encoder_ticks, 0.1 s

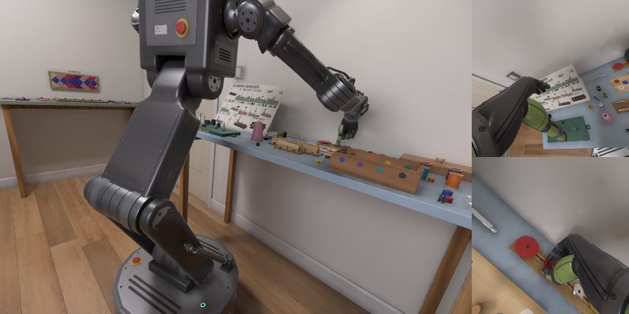R joints 26 49 -16 66 63 -53 -9, 546 -476 822, 1 13 -99, 100 -2 0, 9, tips 15 30 124, 15 64 126, 6 44 74, -10 40 66, -21 39 59. L joints 142 10 -93 103 -76 86 -87, 357 -57 1259, 0 0 -100, -100 0 0, 96, tips 15 12 123, 21 -106 124, 4 -106 125, -13 -107 122, -28 -104 102. Torso joints 458. Base. Camera -575 -528 1005, 85 45 -28, 49 -87 9
2348,2607,1863,2799,2768,1449,1950,9,15,30,124,15,64,126,6,44,74,-10,40,66,-21,39,59,3662,2160,987,3223,1184,3027,1054,96,15,12,123,21,-106,124,4,-106,125,-13,-107,122,-28,-104,102,458,0,0,2048

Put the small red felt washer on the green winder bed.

2348,2607,1863,2800,2768,1449,1950,6,15,31,124,15,62,125,6,44,74,-10,40,66,-21,39,60,3662,2160,987,3223,1184,3027,1054,96,15,12,123,21,-106,124,4,-106,125,-13,-107,122,-28,-104,102,458,0,0,2048
